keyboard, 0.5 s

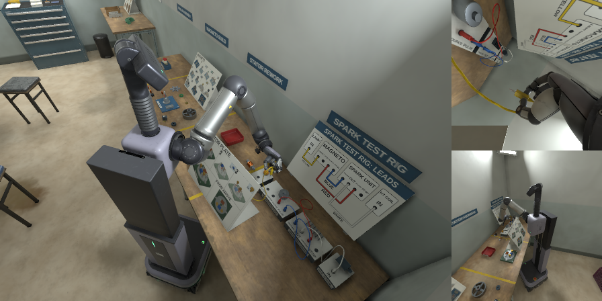R 222 735 563, -28 33 -90, 94 -10 -33, 2, tips 14 28 90, 16 47 91, 6 38 52, -9 37 46. Base. Camera 986, 2 73 68, 100 -3 0

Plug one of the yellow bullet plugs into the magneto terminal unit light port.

> d20 f105 w31 i8 q6 j2 x2
